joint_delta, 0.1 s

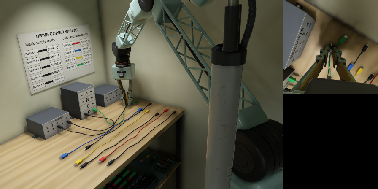R joints 3 47 82 -4 48 45, 947 -57 28, 5 -5 -100, -71 -71 0, 16. Torso joints 39. Base. Camera -292 537 613, 81 -46 -37, -51 -86 -5

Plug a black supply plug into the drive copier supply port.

R500500500500500500485 B500500500
